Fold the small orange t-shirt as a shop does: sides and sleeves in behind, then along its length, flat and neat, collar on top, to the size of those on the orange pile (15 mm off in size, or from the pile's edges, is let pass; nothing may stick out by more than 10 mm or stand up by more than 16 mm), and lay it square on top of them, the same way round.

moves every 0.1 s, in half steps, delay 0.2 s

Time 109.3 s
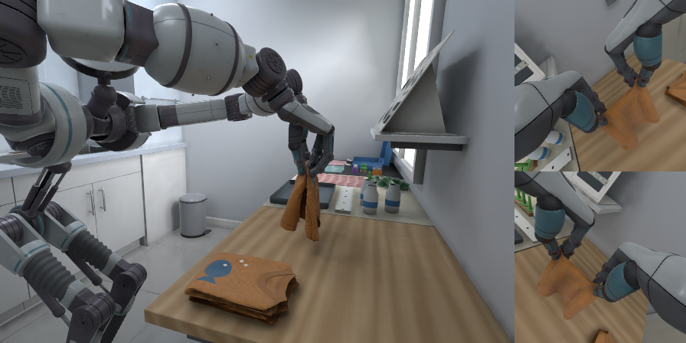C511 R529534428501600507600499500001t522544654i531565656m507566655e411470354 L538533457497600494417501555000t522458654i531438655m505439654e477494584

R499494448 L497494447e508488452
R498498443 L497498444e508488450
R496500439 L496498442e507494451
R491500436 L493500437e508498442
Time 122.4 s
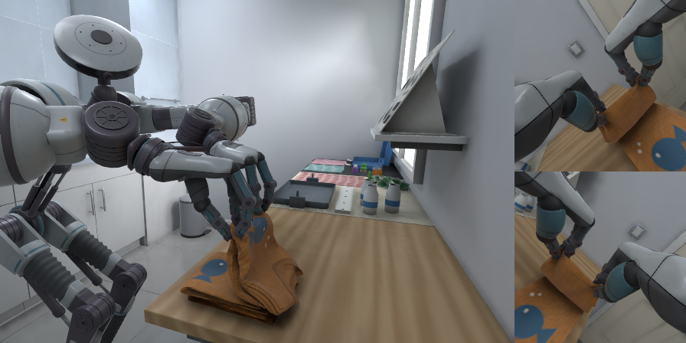C511 R489549373540592494592460500001t521543655i531563655m506566655e339510327 L499549401536592481427540556000t522456654i531437655m505439655e482499541

R555446509501500506500 L556446510503498507500e496470512
R557446513501498506500 L557448515e497474515
R559452516501498506500 L558452521501500506500e498476518
R558462521501498506500t502525492i500486495 L557462523501500506500
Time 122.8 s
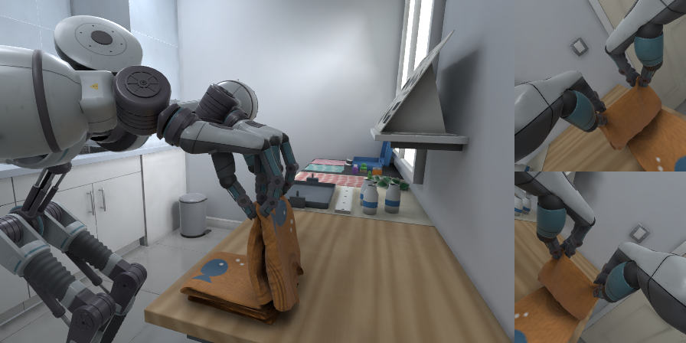C511 R500539373534594496594466500001t521543655i529563655m506566655e352503327 L510539402529594483424533556000t522456654i531437655m505439655e481493542

R556478524t502523493i500488495e563476511 L555478526501498503500
R552490526t502525492i499486495e557482513 L553490529
R549500534e554484513 L550498537t504466486i497523489m502511494
R547500545m501494497e559484516 L547500545t503472490i497519492m502509496
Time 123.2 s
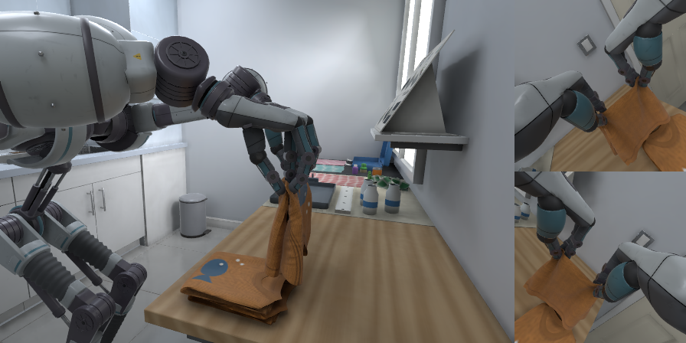C511 R512531377530595498595470501001t521543655i531563655m506566655e367496330 L522531406526595485422530555000t522456654i531437655m505439655e481489546

R544498552t503528490i499483493m501493496e556484517 L545500555t502474491i498518493m501508496
R542500558499498497500t502522493i499486495m501494497e555484519 L541500560t502471489i496519492m500510495
R542500563m500494497e560488522 L541502564498498499500t501476492i492510496m500508496
R542500563 L541500564499498497500t502480494i495509496m501506497
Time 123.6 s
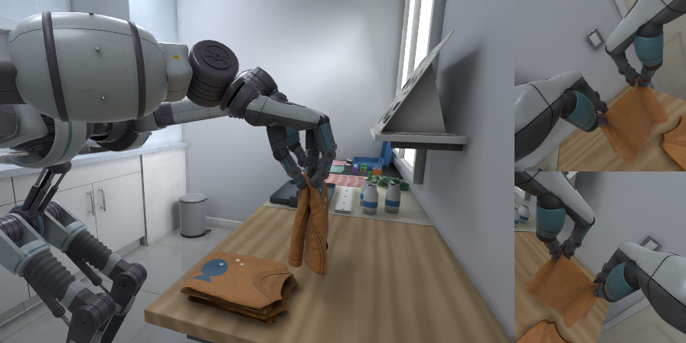C511 R523531386530595498595470501001t521544655i530564655m506566655e379492333 L532530415526595485422531555000t523457654i537441654m507438655e481490554

R541500564499500497500 L539500566i501512496m501506497
R539500566t502525491i499483493 L538500568t504476492i500514494m501507496e493502556
R537500567t503529489i499481492m501492496 L537500567t504477493i500512495e491498555
R535498563t503532488i498479491m501491495 L536498564499500497500t504475492i500516494m501508496
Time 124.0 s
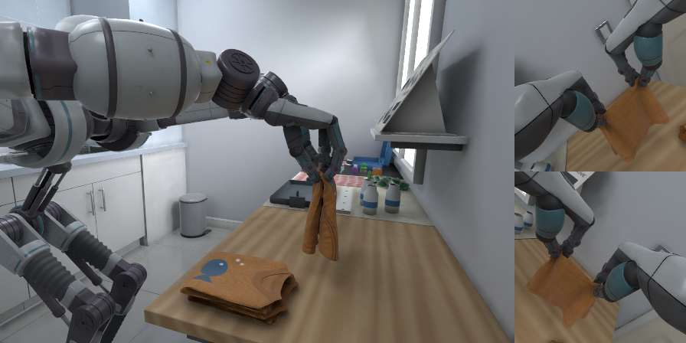C511 R532531399531595498595469501001t521544655i530565656m505566655e392489338 L540530429528595484422532554000t519457654i529439654m506439655e480492566

R534500557498498499500t503531489i498480492m501491496 L534500560t504476492i499515494
R535498555t501524492i495485494m501493497 L533500554t503481494i498513495m500507497
R532502552t501520493i491488495e546496529 L531502550500498500500e491502535
R531504546t502524491i491486494m500495497e542502527 L530502548e491498530
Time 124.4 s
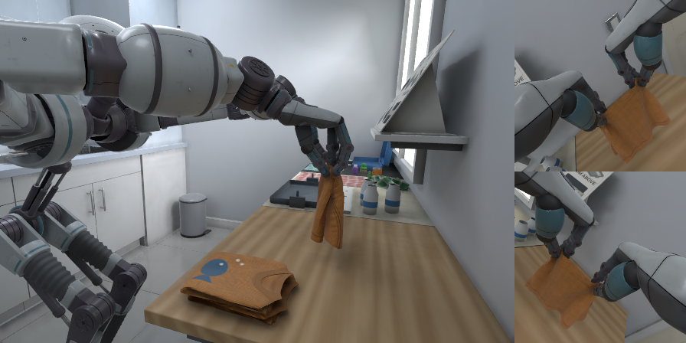C511 R539531413532595497595468502000t522548654i538562655m506563653e404486345 L548530442529594484423533554000t520456654i531438655m506438655e479493577

R528506541t505527489i496481492m500493496 L531504543t503478493i499513495m501507496
R526506540t507530488i497479491m501491496 L529508542t504475491i498516493m501508495
R526510537t508534486i499476489m501490495 L526510540t504472490i498518493m502509495
R524512536t508537484i498474488m501489495 L524510539t505468487i499520491m502510494
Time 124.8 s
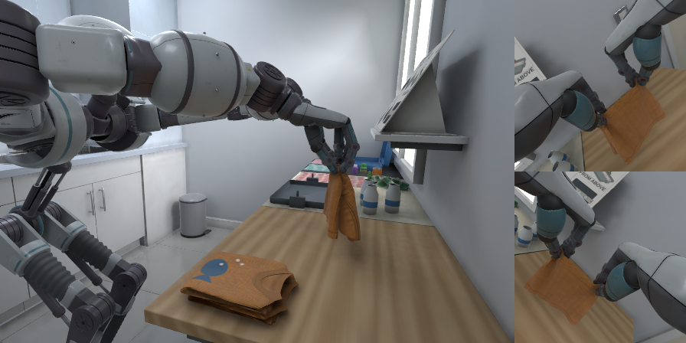C511 R546531423532595497595468502000t517547654i530564655m505565654e414485351 L555531452529594484422533554000t520457654i530438655m505439655e477494584

R522512532i496475489 L522510535t506466486i501523490m502511494
R520510528 L520510531t506462484i500525489m501513493e494502520
R517510524 L518510527
R516508523i498474488 L516508526
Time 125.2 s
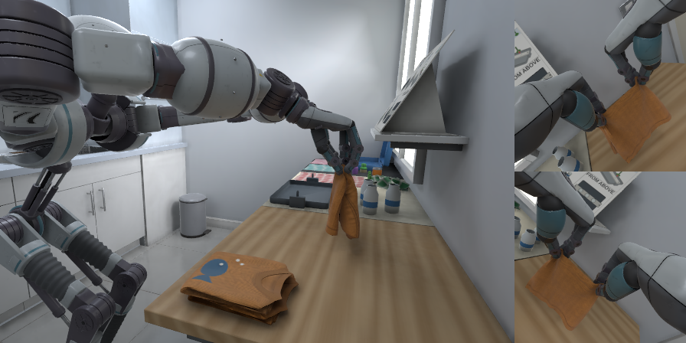C511 R551533431532595497595468502000t517548653i530564655m504564654e421484357 L560533460529594484422533553000t520456654i529438655m506438655e476496589

R514508519 L514508522
R512506518 L512506518
R506504509 L508504510
Lt505465485i498522490m499512493
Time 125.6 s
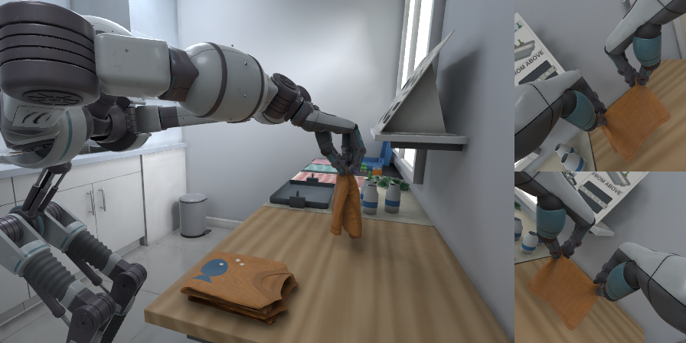C511 R555535436532595497595468502000t517548653i531564655m504564654e426484361 L564535466529594484422533553000t520457654i531439655m507438655e475497592

Lt504471489i498517492m499510494
Rt508533486i497476489m502490495 Lt503478493i499513495m500507496
Rt508536484i497474488m502489494
Rt507530488i497478491m502491496 L501500503t503475491i497516493m502507496
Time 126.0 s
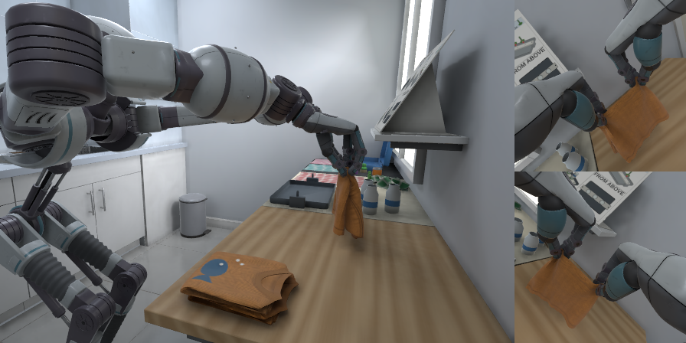C511 R556536438532595497595468502000t517548653i531564655m504564654e427484362 L565535467529594484422533554000t520456654i530438655m504439655e475498592

Rt506523492i497483493m502494497 Lt502480493i497512495m501506497
Rt505518494i497486495m502495498
Rt505521493i497485494
Rt506524491i498483493m501493496 L500500500t503477492i499515494m500508496
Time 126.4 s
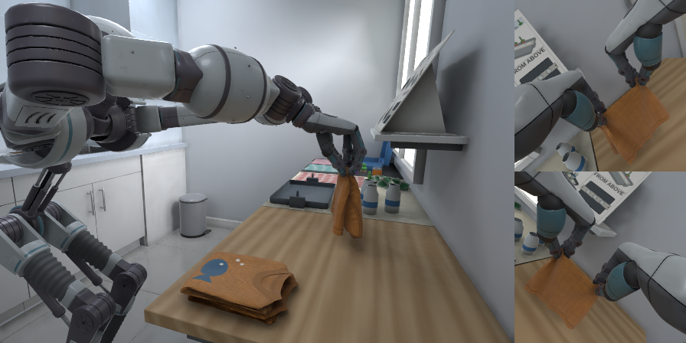C511 R556536438532595497595468502000t518548654i532564655m505564654e427484362 L565535467529594484422533554000t520456654i530437655m506438655e475498592

Rt507528490i499480492m501492496 Lt504473491i499518493m501509496
Rt508531488i499478491m501491495 Lt504470489i499520492m501510495
Rt509534486i500476490m501490495 Lt505467487i501522490m501511494
Rt510537484i502473488m501488494 Lt505463484i500524489
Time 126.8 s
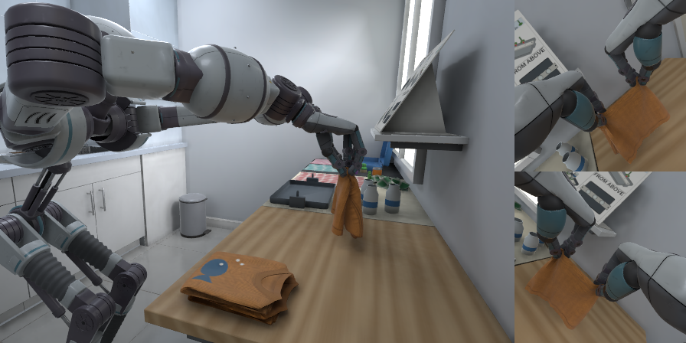C511 R556536438532595497595468502000t516547654i528564655m506565654e427484362 L565535467529594484422533554000t520456654i527437655m505439655e475498592

Lt504462484m501511494
Rt508533486i498478490m501490495 Lt504467486i497522490m502509495
Rt508530488i498480491m501491495 Lt503470488i497520491m503508495
Rt508532487i498478490 Lt503468487i497521490
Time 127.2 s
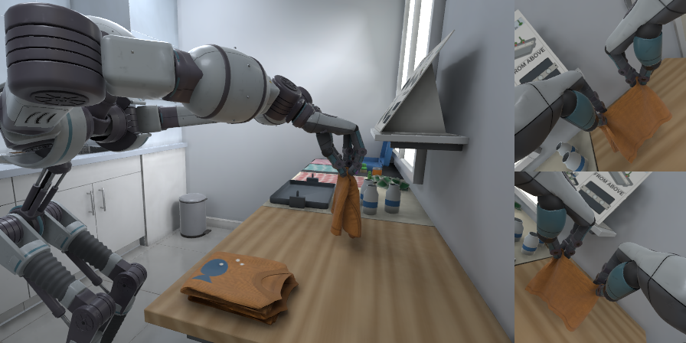C511 R556536438532595497595468502000t516547654i531563655m505564654e427484362 L565535467529594484422533554000t521456654i531437655m504440654e475498592

Rt507525492i499482493m501493497 Lt502475491i497516493m501507496
Rt507519494i499486495m501495498 Lt501481494i497512495m500506497
Li497513495
Rm501494497
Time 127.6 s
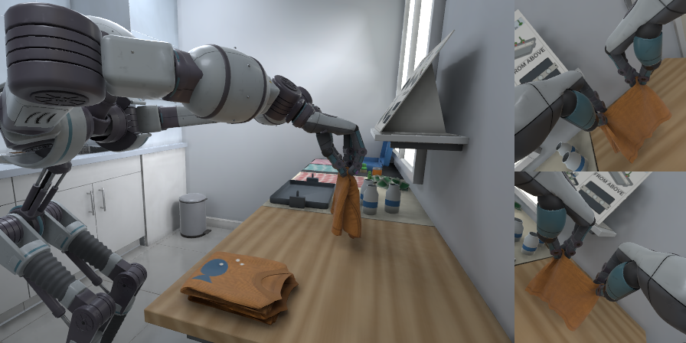C511 R556536438532595497595468502000t517548653i532564655m505565654e427484362 L565535467529594485422533554000t522456654i532437655m507439655e475498592

hold
hold
R500500500
hold
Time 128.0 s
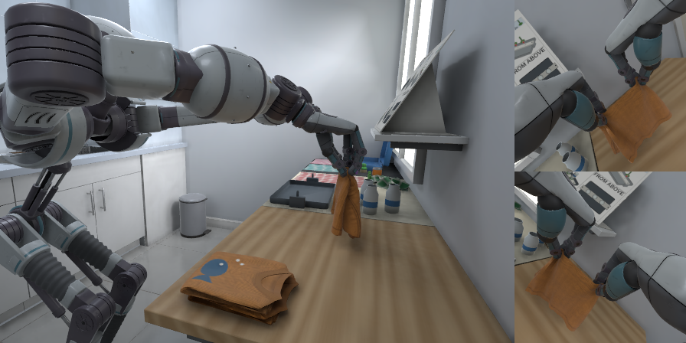C511 R556536438532595497595468502000t517548654i532564655m506565655e427484362 L565535467529594484422533554000t521456654i530437655m506439655e475498592

hold
hold
hold
hold
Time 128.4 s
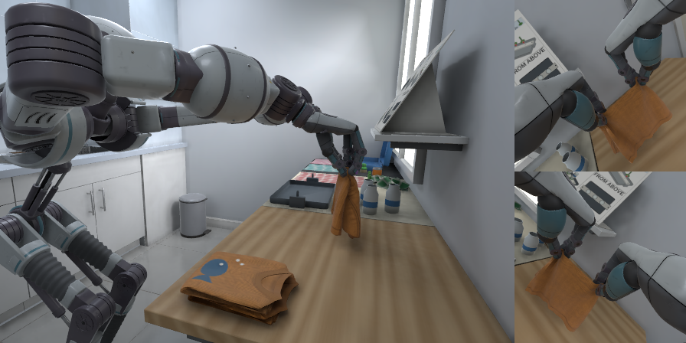C511 R556536438532595497595468502000t517548654i532564655m506565655e427484362 L565535467529594484422533554000t521456654i530437655m506439655e475498592

hold
hold
L499500502
R496504502502500501500 L495506504501500503500
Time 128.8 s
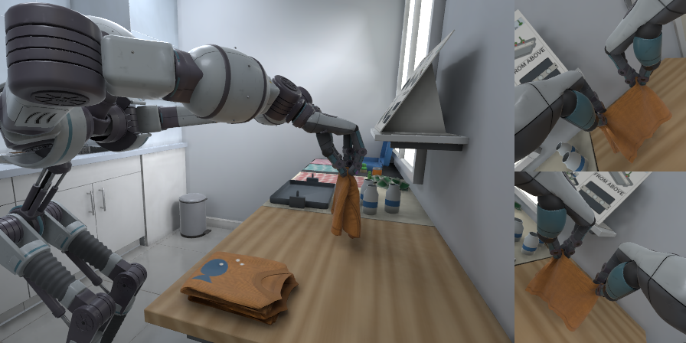C511 R556536438532595497595468502000t517548654i532564655m506565655e427484362 L565535467529594484422533554000t521456654i529437655m506439655e475498592

R491510506501500506500e503510499 L493512507503500507500
R487516508503500509500e503504502 L489516509503500509500
R485520511504500512500e502502501 L485516511502500511500t502478493i499514495
R481520514504500512500t506521493i497485494 L481520514503500514500t502480493
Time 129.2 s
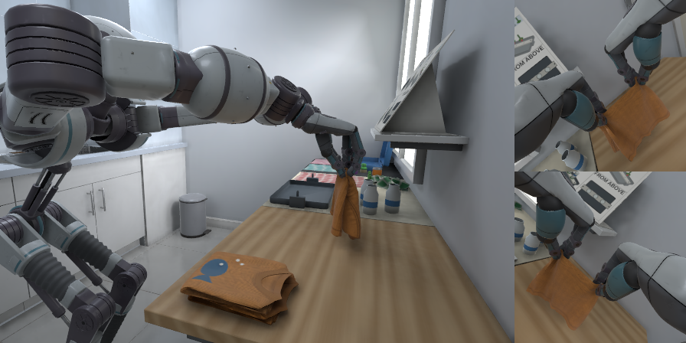C511 R555537438531595498595469502000t517548654i532564655m506565655e427485362 L564537468527595485421531554000t521456654i529437655m506439655e475498593

R477518516504500515500t506519493i497486494 L478518514504500515500t502478493
R473522515505500518500t506519494 L471520517506502516500t502479493i500513495e497490505
R470518516505500518500t507522492i499483493m500493496e502494504 L470516518508502517500t503476492i500515494m500507496
R466516518505500518500t507525491i499480492m500492496e502502501 L465514519506500519500t503473490i500517493m500508496
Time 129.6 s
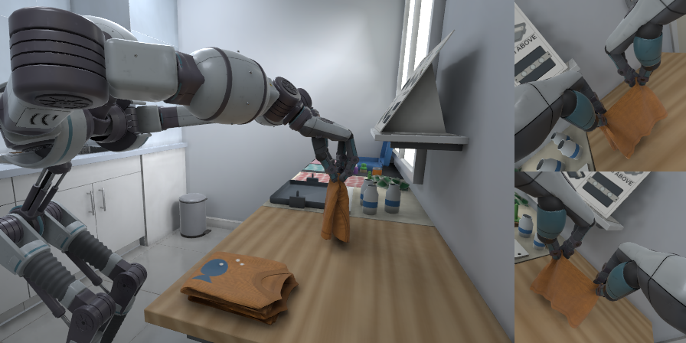C511 R551541441522598501598478501000t516548653i530565656m506565655e428485362 L559541470518598487419522554000t521457654i529438655m506439655e474498594

R460520519506500519500t507524491i499481492 L460520519505500521500t503474490i499516493m501507496
R463508518506500519500t507525491i499480492 L461506517505500518500t502473490m501507496
R459506518506500519500t509529489i501478491m502491496 L460508519506500519500t503470489i495516493m501508496
R459502518505500518500t509532487i500476490m502490495 L460504519506500519500t504467487i496521491m501510495e495486507
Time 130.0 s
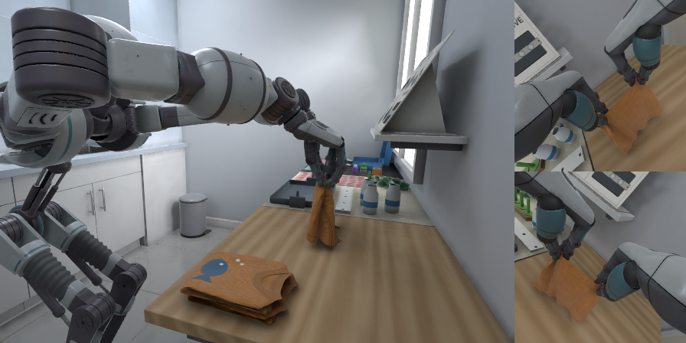C511 R543545445509599504600491500000t515548653i528565655m505565654e428485363 L552545474505600491417509555000t522457654i534440654m505440654e473497596

R463502516505498518500t511535485i502474488m502488494 L461502517505500518500t505464485i497523489m502511494
R464502514504498515500t510537484i501473488 L464500514504500515500t505462484i497524489
R468502512504500515500 L468502512504500515500
R470500508503500514500e500502500 L472500510505500513500
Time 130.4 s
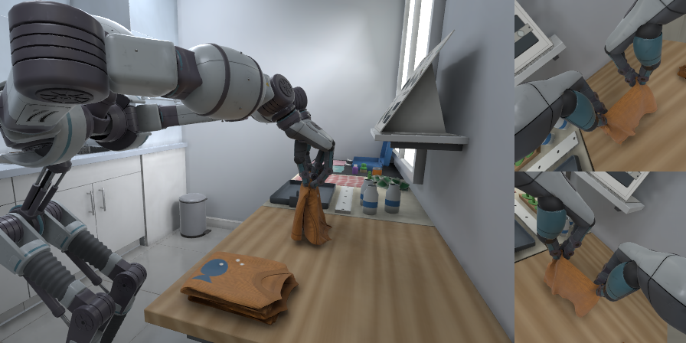C511 R534546449496600508600504501000t516548653i530564655m506565655e427483363 L542546478492600495417496555000t521456654i531439655m506440654e472495599

R474498509504500512500 L474500509504500512500
R478500507503500509500t509534486i498476489m500488494 L477500509503502509500
R484498506503500507500t509535485i498475489 L481498506503502507500
R489500502i498476489 Lt504465485i497522490e498494503
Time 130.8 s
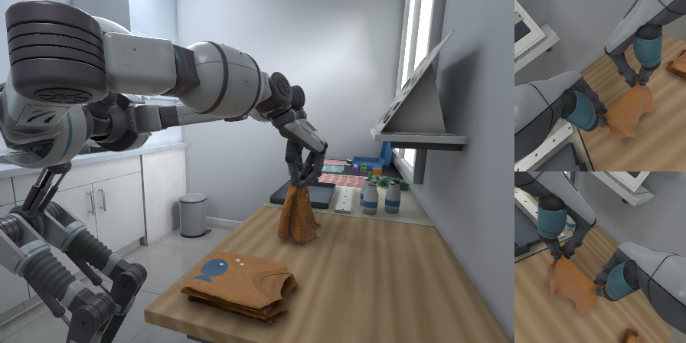C511 R527547451487598511599513501000t516548653i530564655m507565655e427483362 L536547481483598498417487555000t521456654i531438655m508439655e471496600

Rt507528490i497481492m501491496 Lt503470488i498518492m498509495
Rt507526491i497483493m501492496 Lt504467487i497520491m499510495
Rt507525491 Lt503473490i499516493m499508496
Rt507526491 Lt504478493i501513495m500506497
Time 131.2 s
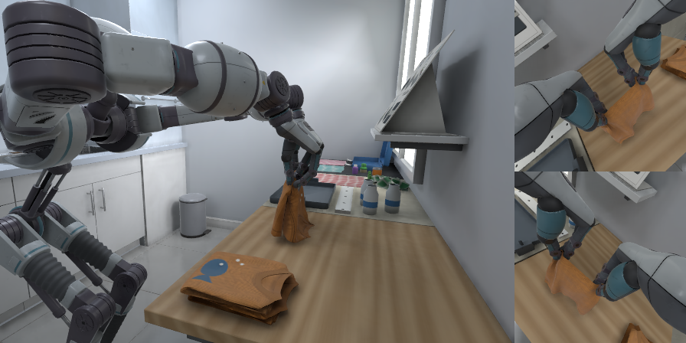C511 R524547452484598512599516501000t516548653i531563655m506565655e427484362 L533547482480598499418484555000t521457654i530438654m507439655e471495600

Rt509528489i501480491m501491495 Lt502476492i497514494m500507496
R500500500t510532487i502477490m501490494 Lt502473490i495516493m501508496
Rt510534486i502476489m501489494 Lt503470489i497519492
Rt511536484i501473488m501487494 Lt504467487i499522491m501510495
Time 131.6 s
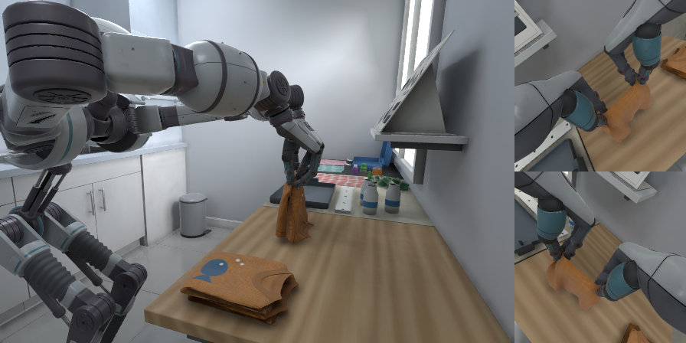C511 R524547452484598512599516501000t514548653i527564655m506565655e427483362 L533546482480598499418484555000t521456654i532438655m505440655e471495600

Lt505464485i499524489m501511494
Lt505462484i499524489
Lt505465486i499522490
Rt509535485i498476489m500488494 Lt504471489i499518492m502508495
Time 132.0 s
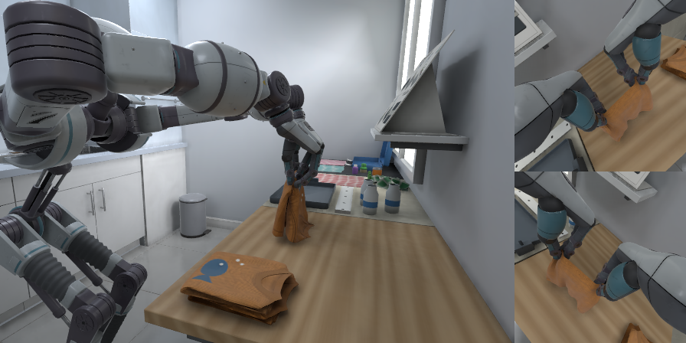C511 R524547452484598512599516501000t516548653i530564655m506566655e427483362 L533546481480598499418484555000t520456654i529438655m505440655e471495600

Rt508528489i499480491m500490495 Lt503477493i499514495m501506497
Rt507521493i499485494m500492496 Lt503480494i500513495m501505497
Rt508522492i499484493 Lt503476492i502515494m501506496
Rt509525491i501481492m501491496 Lt503473490i499517493m501507496
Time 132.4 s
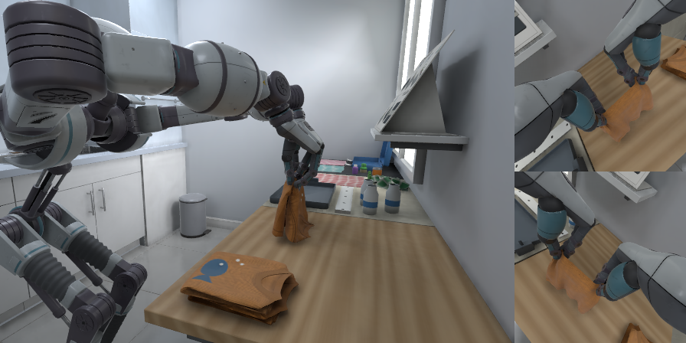C511 R524547452484598512599516501000t515548653i530564655m506565655e427483362 L533546481480598499418484555000t520457654i527437655m506440655e471495600

Rt507519494i499486495m501493497 Lt502479493i500513495m501505497
hold
hold
Li499512495
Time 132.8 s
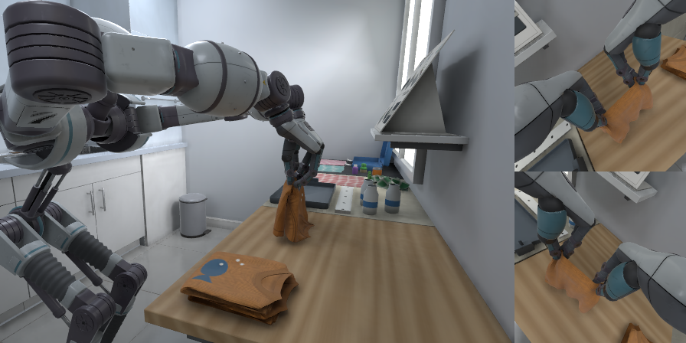C511 R524547452484598512599516501000t517549653i534563655m506565655e427483362 L533546481480598499418484555000t520457654i528438654m506440654e471495600

hold
hold
hold
hold
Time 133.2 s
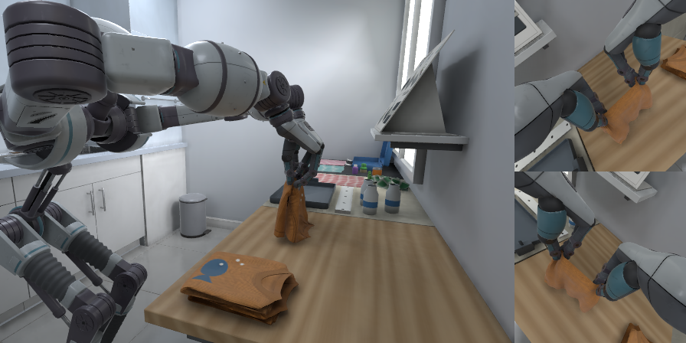C511 R524547452484598512599516501000t516548653i531563655m506565655e427483362 L533546482480598499418484555000t521458655i530439654m506440654e471495600

hold
hold
hold
hold
hold
